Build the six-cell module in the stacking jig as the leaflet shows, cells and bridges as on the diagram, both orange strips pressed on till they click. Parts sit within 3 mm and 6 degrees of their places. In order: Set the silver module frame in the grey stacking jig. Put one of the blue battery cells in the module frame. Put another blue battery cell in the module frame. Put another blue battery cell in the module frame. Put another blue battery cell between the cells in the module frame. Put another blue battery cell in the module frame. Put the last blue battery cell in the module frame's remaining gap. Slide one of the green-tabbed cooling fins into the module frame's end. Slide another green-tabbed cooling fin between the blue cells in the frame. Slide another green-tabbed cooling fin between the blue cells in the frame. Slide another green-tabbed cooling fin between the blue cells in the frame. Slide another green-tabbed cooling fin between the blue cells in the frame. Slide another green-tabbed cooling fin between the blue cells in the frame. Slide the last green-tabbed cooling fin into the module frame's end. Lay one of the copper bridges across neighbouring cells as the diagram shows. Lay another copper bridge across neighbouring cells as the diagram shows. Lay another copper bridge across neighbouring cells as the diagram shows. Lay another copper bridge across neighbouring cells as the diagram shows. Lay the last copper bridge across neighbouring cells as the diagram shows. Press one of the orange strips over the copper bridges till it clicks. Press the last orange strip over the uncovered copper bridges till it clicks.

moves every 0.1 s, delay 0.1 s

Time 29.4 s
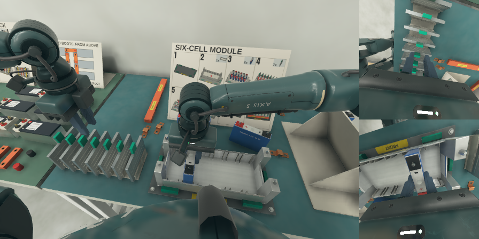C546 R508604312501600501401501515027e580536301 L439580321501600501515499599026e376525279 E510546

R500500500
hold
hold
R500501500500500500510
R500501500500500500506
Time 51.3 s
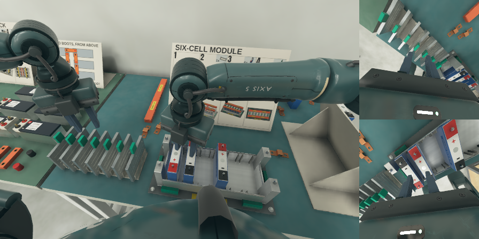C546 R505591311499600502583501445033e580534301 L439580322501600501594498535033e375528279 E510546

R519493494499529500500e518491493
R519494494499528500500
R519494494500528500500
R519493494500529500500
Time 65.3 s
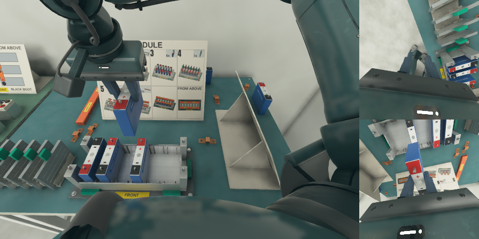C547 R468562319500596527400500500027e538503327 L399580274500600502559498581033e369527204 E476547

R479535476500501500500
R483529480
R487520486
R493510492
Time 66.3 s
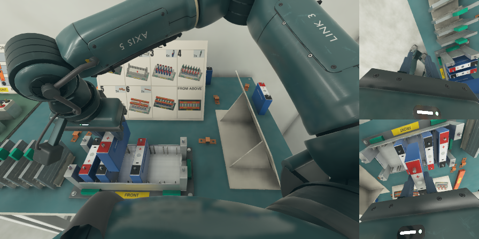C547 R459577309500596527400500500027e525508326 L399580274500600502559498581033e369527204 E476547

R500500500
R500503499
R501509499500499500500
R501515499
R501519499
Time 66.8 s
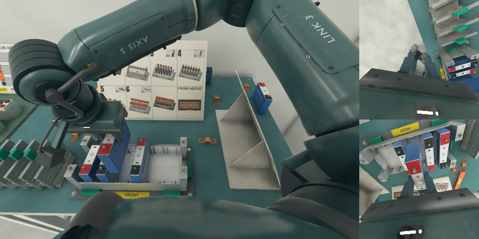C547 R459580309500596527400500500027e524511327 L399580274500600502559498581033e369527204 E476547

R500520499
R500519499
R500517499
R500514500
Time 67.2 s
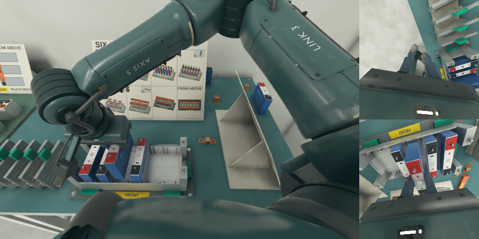C547 R459588309500596527400500500027e523514328 L399580274500600502559498581033e369527204 E476547

R500513499
R500515499
R500516499
R500515500
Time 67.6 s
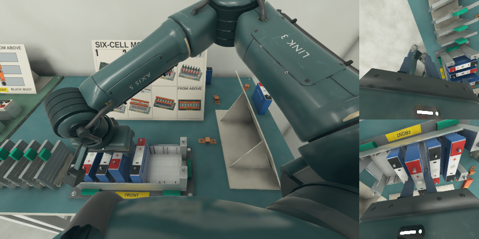C547 R459597309500596527400500500027e520520328 L399580274500600502559498581033e369527204 E476547

R500512500
R500508500
R500505500e499501500
R500502499e498499499
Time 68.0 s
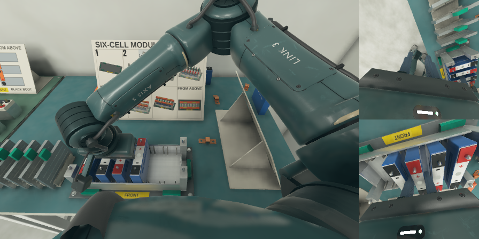C547 R459602309500596527400500500027e520522329 L399580274500600502559498581033e369527204 E476547

Re499498499
hold
hold
hold
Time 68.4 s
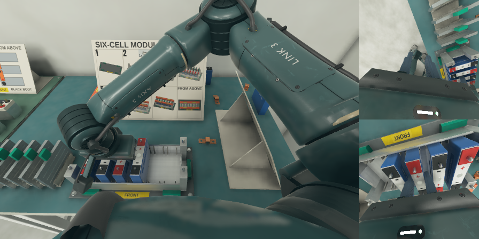C547 R459603309500596527400500500027e519522328 L399580274500600502559498581033e369527204 E476547

R500500500500500500510
R500500500500500500506
hold
hold
hold
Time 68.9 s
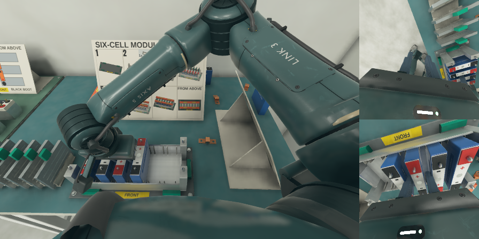C547 R459603309500596527400500500033e519522328 L399580274500600502559498581033e369527204 E476547

hold
R500497500
R500493500
R500487500
R501481501
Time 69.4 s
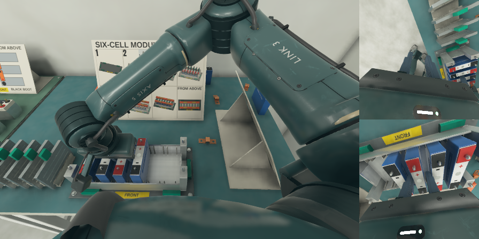C547 R459601309500596527400500500033e520521328 L399580274500600502559498581033e369527204 E476547

R506476504499500500500
R512473507499500500512
R521471513499500500500
R528469517498500500500
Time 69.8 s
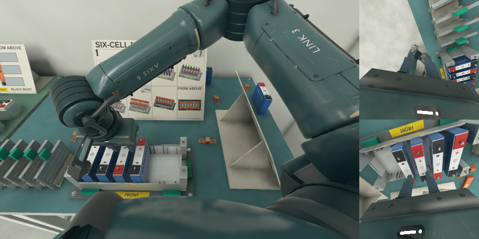C547 R463590311500597526400500499038e525516329 L399580274501600502559498581033e369527204 E476547

R533468520498501500500
R535468521498501499500
R535468521498500499500e547488498
R535468522498500500500e546489494
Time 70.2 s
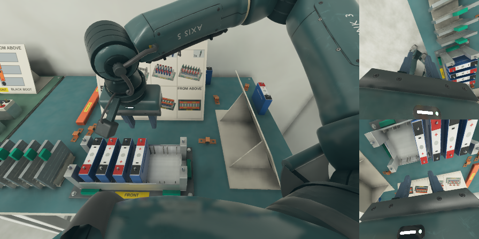C547 R478575320500597523400500500045e545510331 L399580274501600502559498581033e369527204 E476547

R536472522498501500500
R537477522498501499500
R540485524497500499500
R542492526497500500500
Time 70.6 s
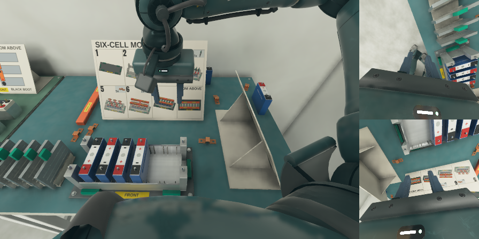C547 R497563332500598519400500501045e571509328 L399580274501600502559498581033e369527204 E476547

R544497527498501500500
R544500527498501499500
R544501527497501499500
R545500527e533512483
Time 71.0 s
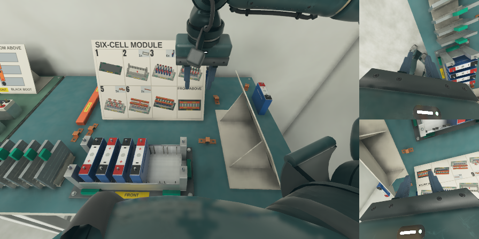C547 R517563344500599515400500502045e590516322 L399580274501600502559498581033e369527204 E476547

R545500527498500500500
R544499527498500500500
R544500527497501499500
R544500527
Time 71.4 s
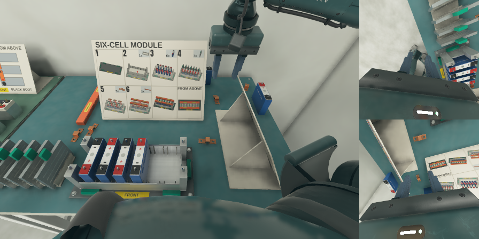C547 R537563356501599511400500502045e601522315 L399580274501600502559498581033e369527204 E476547

R544501527498500500500
R543503526498500500500
R541510525498501500500
R538518523498501500500
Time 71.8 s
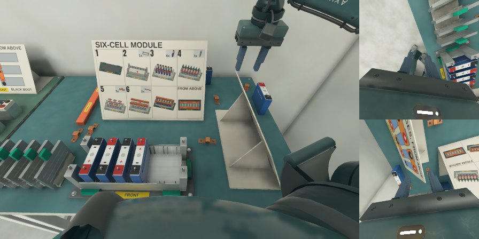C547 R556565367500600507400500503045e606527311 L399580274501600502559498581033e369527204 E476547

R537526522498500499500e504506497
R535531522498500499500e503505497
R534532521e502507499
R534533520499500500500e500506501
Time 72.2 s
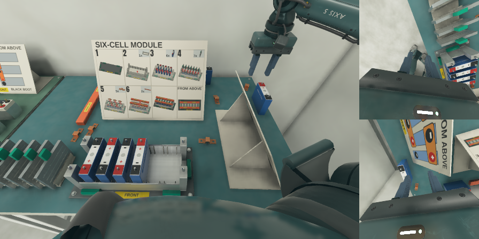C547 R570576376501600503400501503045e608528310 L399580274501600502559498581033e369527204 E476547

R534533520498500500500
R532531520
R525525516499501500500
R518518512
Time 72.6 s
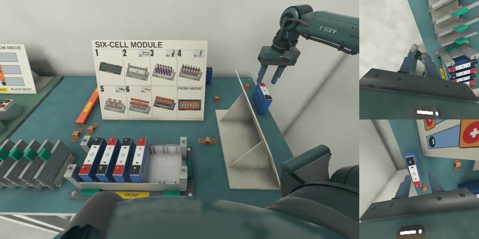C547 R586591385500600500400500504045e605532313 L399580274500600502559498581033e369527204 E476547

R510510507
R503504503
R500501501
hold
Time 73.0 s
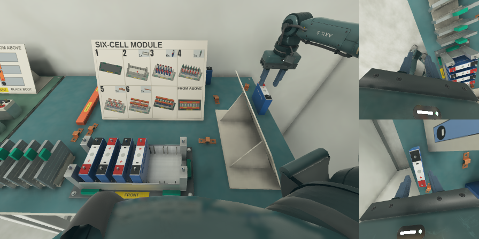C547 R588594387500600500400500504045e605532314 L399580274500600502559498581033e369527204 E476547

hold
R500502500
R500506500
R500512500
R500517500500501500500
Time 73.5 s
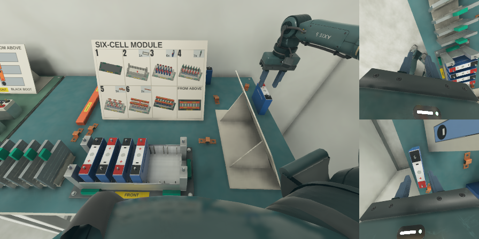C547 R588596387500600500400500504045e604533314 L399580274500600502559498581033e369527204 E476547

R500520500
R500520500
R500515500
R500510500
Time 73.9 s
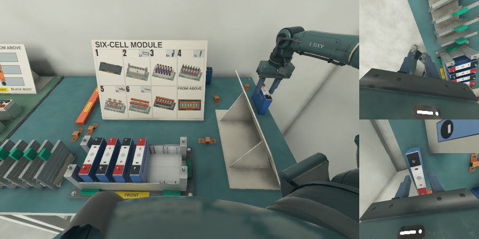C547 R588605387500600500400500505045e604535315 L399580274500600502559498581033e369527204 E476547

R499505500
hold
hold
R500500500500500500460
R501500500500500500460
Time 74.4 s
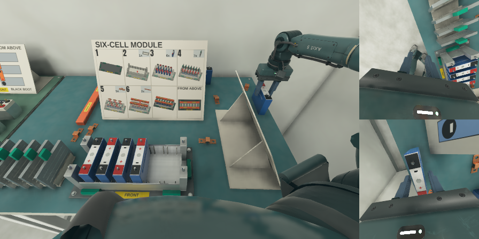C547 R588606387500600500400500505045e603536315 L399580274500600502559498581033e369527204 E476547

R500500500500500500460
R500500500500500500466
hold
hold
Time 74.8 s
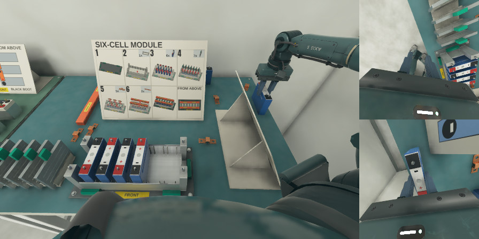C547 R588606387500600500400500505027e603536315 L399580274500600502559498581033e369527204 E476547

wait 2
R500497500
R500492500
R498483500
R494473499
R487464499
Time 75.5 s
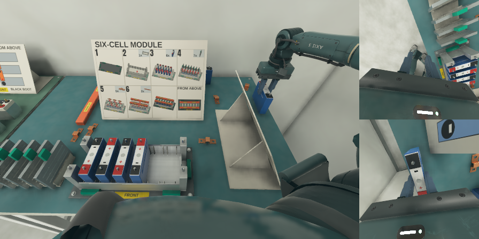C547 R588603387500600500400500505027e604535315 L399580274500600502559498581033e369527204 E476547

R479458499
R473455499
R470454499500499500500e492485505
R469454498e489482507
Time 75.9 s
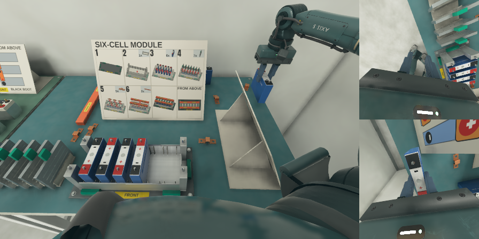C547 R578584386501600500400501505027e602529316 L399580274500600502559498581033e369527204 E476547

R468454498e487482508
R468454498e485481508
R468454498
R468454498
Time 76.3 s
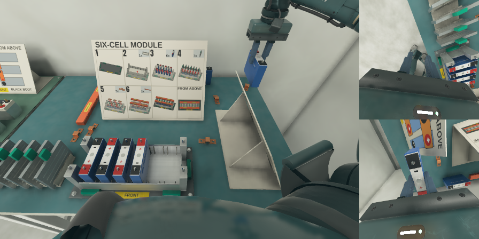C547 R564565385501600500400501504027e595521319 L399580274500600502559498581033e369527204 E476547

R468456497
R465462494
R461472489500499500500
R457483484
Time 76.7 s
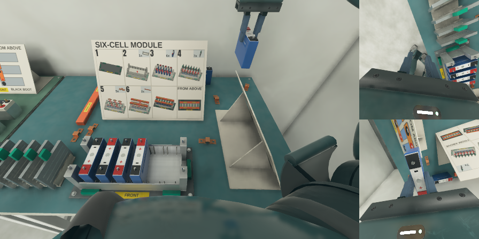C547 R549547383500600500400500504027e586513323 L399580274500600502559498581033e369527204 E476547

R454492479
R453497476500499500500e487492503
R453498473e486491503
R456498469e487493503
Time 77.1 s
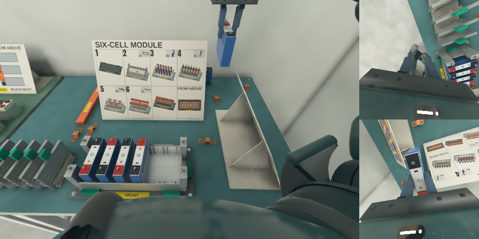C547 R529545373501600500400501502027e580510325 L399580274500600502559498581033e369527204 E476547

R460498464e490493501
R465499460500499500500e492493500
R467499457e492493500
R471503457e493494500
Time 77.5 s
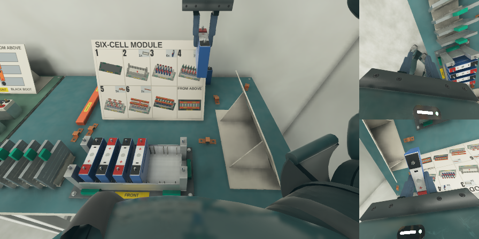C547 R511545357501600501400501502027e576507325 L399580274500600502559498581033e369527204 E476547

R475510459e493496501
R481520461e496501502
R486529463e498505503
R489536464499499501500e498507504
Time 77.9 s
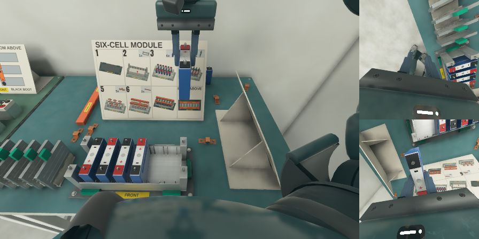C547 R502550341501600501400501501027e574506326 L399580274500600502559498581033e369527204 E476547

R491539465e496508505
R492540465e492509506
R491539465e488509507
R491538465e483507507
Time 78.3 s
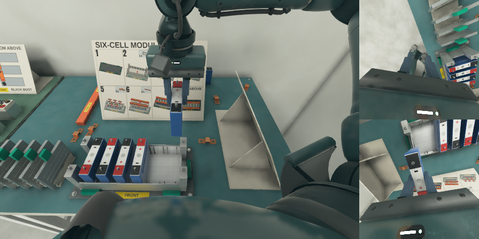C547 R497570324500600501400500501027e570511329 L399580274500600502559498581033e369527204 E476547

R492536466500499500500
R494529472
R495521479
R497511489
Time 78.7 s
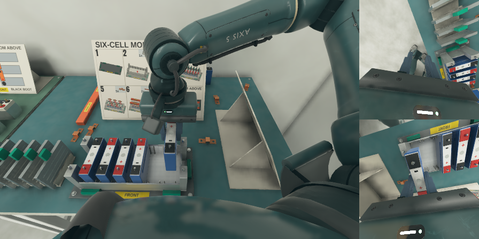C547 R493585310499600501400499500027e562514332 L399580274500600502559498581033e369527204 E476547

R499503496
hold
hold
hold
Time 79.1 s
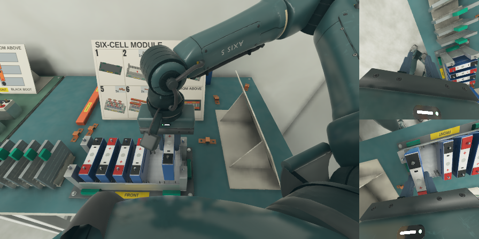C547 R493587308499600501400499500027e561515332 L399580274500600502559498581033e369527204 E476547

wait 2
R500500500
R500503500
R500508500500500499500
R499512501
R499513501
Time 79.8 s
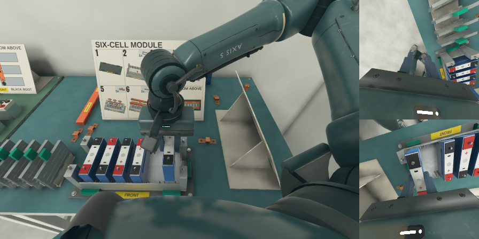C547 R493590309500600501400500500027e560517333 L399580274500600502559498581033e369527204 E476547

R500513500
R501515499
R500516499
R500515499
